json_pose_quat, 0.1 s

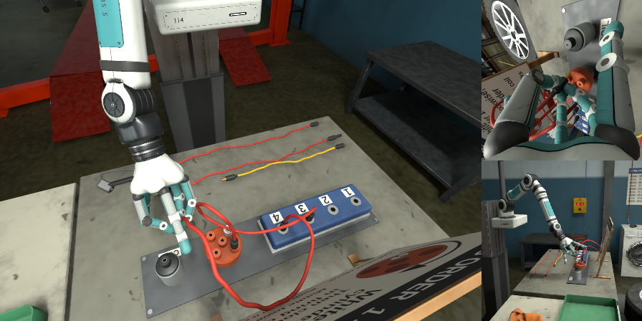R 682 -198 187, 58 5 -81, -38 90 -21, 9, tips 0 -12 143, 95 -31 143, 6 10 144, -7 11 145, -98 -32 141. Base. Camera 930 -163 637, -61 26 -75, 36 93 2
{"arm": {"position": [0.682, -0.198, 0.187], "rotation": [0.303, -0.220, 0.926, -0.044], "gripper": 0.009, "thumb": [0.000, -0.012, 0.143], "index": [0.095, -0.031, 0.143], "middle": [0.006, 0.010, 0.144], "ring": [-0.007, 0.011, 0.145], "little": [-0.098, -0.032, 0.141]}, "base": [0.000, 0.000, 0.000]}

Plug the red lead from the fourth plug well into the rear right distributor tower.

{"arm": {"position": [0.706, -0.177, 0.203], "rotation": [0.335, -0.244, 0.910, 0.025], "gripper": 0.000, "thumb": [0.000, 0.002, 0.135], "index": [0.100, -0.033, 0.140], "middle": [0.000, 0.000, 0.137], "ring": [0.001, -0.001, 0.137], "little": [-0.099, -0.033, 0.140]}}
